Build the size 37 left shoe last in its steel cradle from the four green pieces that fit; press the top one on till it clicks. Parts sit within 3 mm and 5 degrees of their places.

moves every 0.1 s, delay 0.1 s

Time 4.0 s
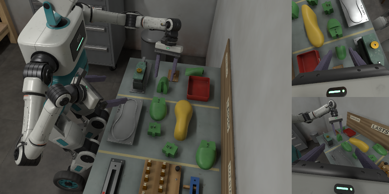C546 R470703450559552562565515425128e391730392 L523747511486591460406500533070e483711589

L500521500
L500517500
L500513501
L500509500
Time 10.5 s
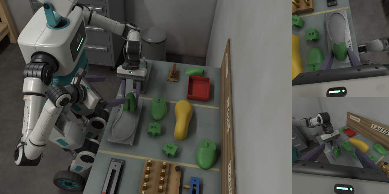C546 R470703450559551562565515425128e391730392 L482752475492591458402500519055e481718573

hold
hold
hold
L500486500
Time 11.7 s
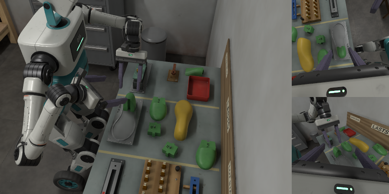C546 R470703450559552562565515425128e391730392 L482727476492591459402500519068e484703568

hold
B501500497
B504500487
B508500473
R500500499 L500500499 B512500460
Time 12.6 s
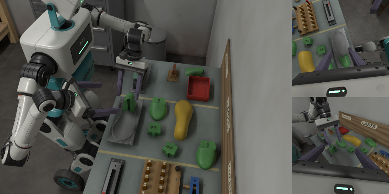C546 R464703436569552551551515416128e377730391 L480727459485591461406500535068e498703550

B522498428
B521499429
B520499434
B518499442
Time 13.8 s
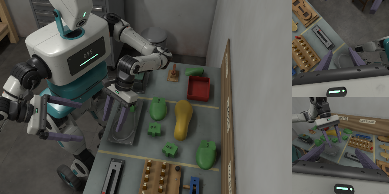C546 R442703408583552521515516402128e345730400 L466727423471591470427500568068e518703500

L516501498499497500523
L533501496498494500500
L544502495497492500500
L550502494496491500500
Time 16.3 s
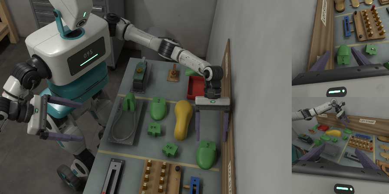C546 R442703408583552521515515402128e345730400 L566738412501579439401509511091e528702515

L499516498
L498532496
L498537496500501501500e493520496
L498532497e494517496
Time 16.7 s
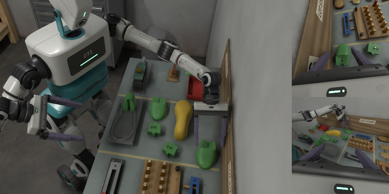C546 R442703408583552521515515402128e345730400 L565748410500579439401509512091e526708514

L498526497
L499520497
L500515498
L499511500
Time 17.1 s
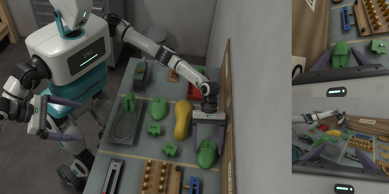C546 R442703408583552521515515402128e345730400 L565758409499579439401508512091e524712513

L499505500
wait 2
L500500500500500500460
L500500500500500500460
L500500500500500500460
hold
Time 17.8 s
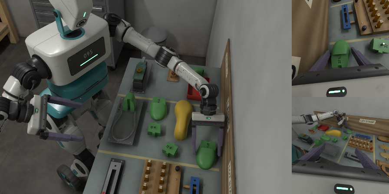C546 R442703408583552521515515402128e345730400 L564759409500579439401509512091e524712513

L500500500500500500460
L500500500500500500490
L500500500500500500490
L500500500500500500490
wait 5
L500483500
L500466500
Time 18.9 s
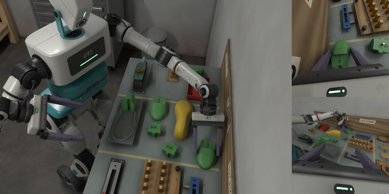C546 R442703408583552521515515402128e345730400 L564759409500579439401509512082e524712513

L498452500
L493450503
L480456507
L466467513501500500500
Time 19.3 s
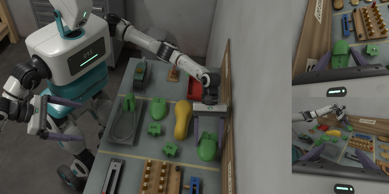C546 R442703408583552521515516402128e345730400 L563741410500579439401509512082e527705514

L457480517
L452489518501501500500
L450495519502501500500e503512517
L450498519
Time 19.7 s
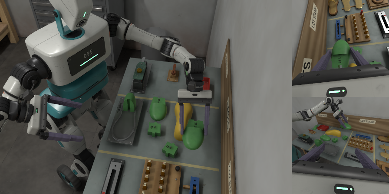C546 R442703408583552521515516402128e345730400 L546731416501580440401510512082e531707524

L450501518501500501500
L450502519502500501500
L450501519502500501500
L450502518
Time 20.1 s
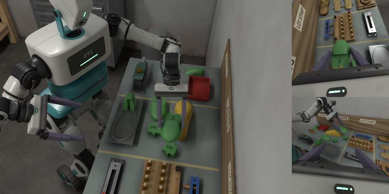C546 R442703408583552521515516402128e345730400 L521731426501582442401510511082e531711530

L450503518502500500500
L450503519
L450504518501500500500
L451507518502500501500
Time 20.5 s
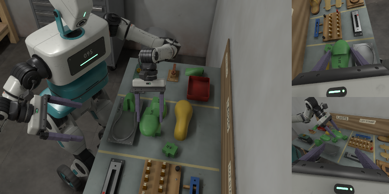C546 R442703408583552521515516402128e345730400 L499732434502583444401510511082e530713528

L453512517
L457518516501500500500
L468520512501500500500
L481520508
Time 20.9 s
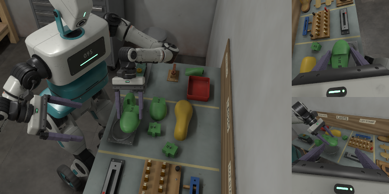C546 R442703408583552521515516402128e345730400 L482737440503583445401510510082e528716524

L491517504
L497512501
L499506500
hold
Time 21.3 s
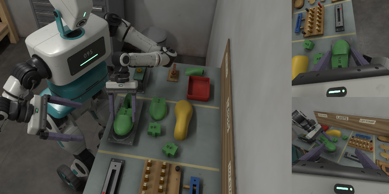C546 R442703408583552521515515402128e345730400 L476745442502584446401509511082e526720524

hold
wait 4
L500505501
L499510501
L499510500
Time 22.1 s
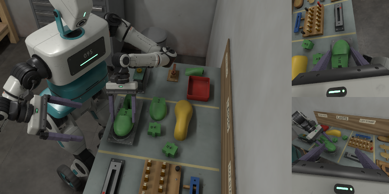C546 R442703408583552521515515402128e345730400 L476746442502584446401509511082e526721524

L500507499
L500505497499500500500
L499503496498500500500
L499502498497500500500
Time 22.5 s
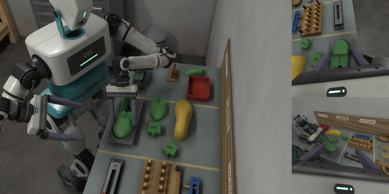C546 R442703408583552521515515402128e345730400 L476750442502583445401510511082e525723526

L500502500495500501500
L500503501495500501500
L500503501496500501500
L500502500
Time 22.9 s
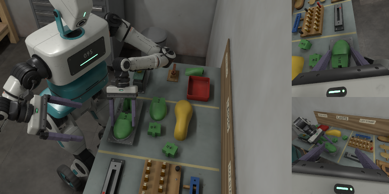C546 R442703408583552521515515402128e345730400 L476751441501580440401509510082e525726530

hold
hold
L500502500500500499515
hold
hold
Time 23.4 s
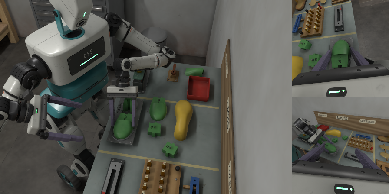C546 R442703408583552521515515402128e345730400 L476752441501579438401509510082e525726532

hold
hold
hold
hold
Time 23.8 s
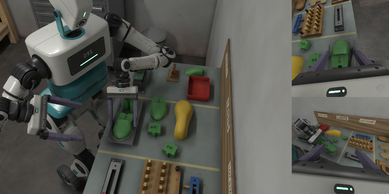C546 R442703408583552521515516402128e345731400 L476752441501579439401509510097e525727531

hold
L501483499
L504466497501501500475
L515462491503504500500
L527466484504507500500
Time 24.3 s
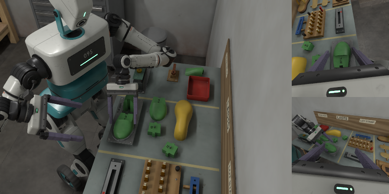C546 R442703408583552521515515402128e345730400 L477743440500580439401509512097e527719527

L536474479504509501500
L541483476505511501500
L542491476505512500500e502488494
L542496476505512500500e499489488
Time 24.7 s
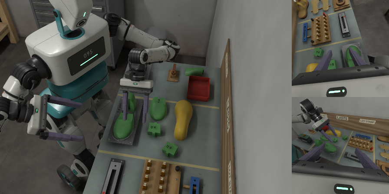C546 R442703408583552521515515402128e345731400 L494733431491584447404507527072e530711525

L543500476506512500500e497487482
L545503476506511499500
L545510476505511499500
L543516478505511499500
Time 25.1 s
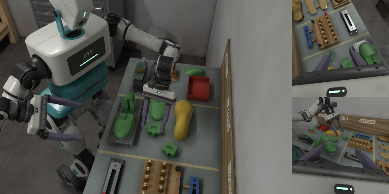C546 R442703408583552521515515402128e345730400 L512733420481588457411503545072e528704516

L535525483504508499500
L524531489502505499500
L513529494501503499500
L505521498
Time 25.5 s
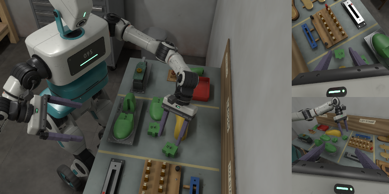C546 R442703408583552521515515402128e345730400 L526744414476590464417499555072e524703508

L501511500
L501504500
hold
L500500500
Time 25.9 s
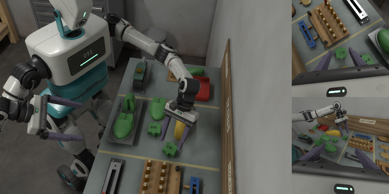C546 R442703408583552521515515402128e345730400 L526748414476590465417500555072e523705508

hold
hold
L500512500
L500523500
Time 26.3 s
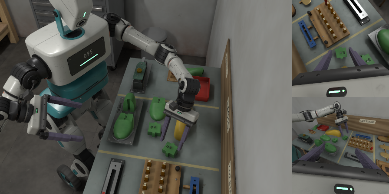C546 R442703408583552521515515402128e345730400 L526748414476590465417500555072e524705508

L500524500
L500519500
L500514500
L500510500
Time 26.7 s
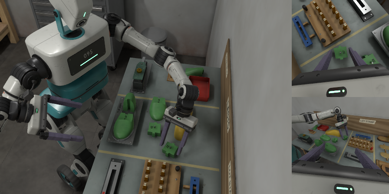C546 R442703408583552521515515402128e345730400 L526758414476591465417500555072e523710509

L500505500
hold
hold
L500500500500499500460
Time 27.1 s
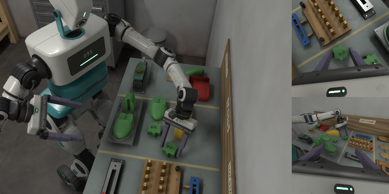C546 R442703408583552521515515402128e345730400 L526760414476590465417500555072e523710509

L500500500500499500460
L499500500500500500460
hold
L500500500500500500490
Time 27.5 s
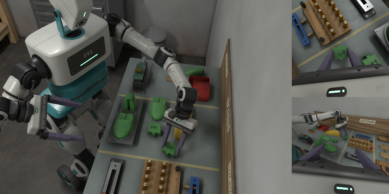C546 R442703408583552521515515402128e345730400 L526760414477590464416500555055e523710510

L500500500500500500490
L500500500500500500490
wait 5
L500483500
L500464500
L498452502
L493450507501499500500
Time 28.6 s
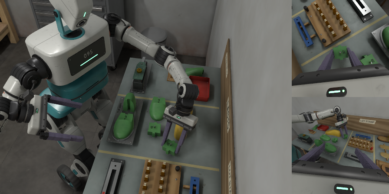C546 R442703408583552521515515402128e345730400 L526750414477591464416500555055e524704509

L484456517500496500500
L474466527500493500500e512502522
L467477534500492501500e512509527
L464486537501491501500
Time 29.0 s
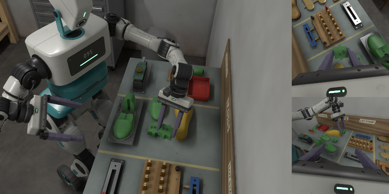C546 R442703408583551521515516402128e345731400 L519733421480591463413501549055e528702515

L463492538501491501500
L462495538501491501500
L462497539501491501500
L462498539500490501500
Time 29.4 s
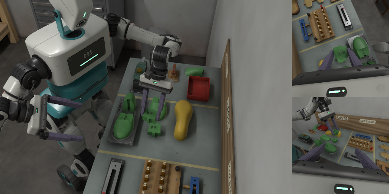C546 R442703408583551521515516402128e345731400 L501728439486591460406501535055e532705528

L462500539500490501500
L463502537501491501500
L470506530501493501500
L478510522501495501500
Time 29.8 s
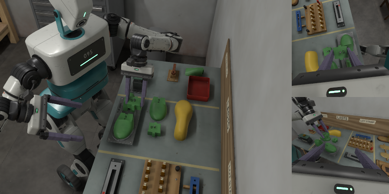C546 R442703408583551521515516402128e345731400 L487728454492590458402501522055e533706532

L486512514501497501500e502499507
L493511507e503496509
L497506502
L499502500
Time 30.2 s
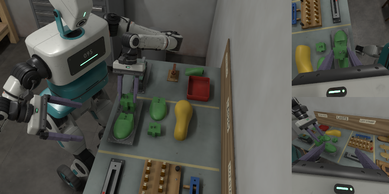C546 R442703408583552521515515402128e345731400 L480733461493591458401500517055e534705535

hold
hold
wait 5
L500509500
L500518500
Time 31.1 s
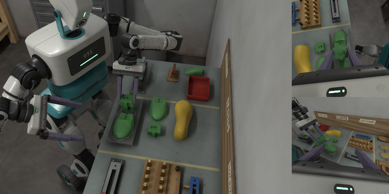C546 R442703408583552521515515402128e345730400 L480733461493591458401500517055e534705535

L501522501
L501521502
L500517501
L500515501
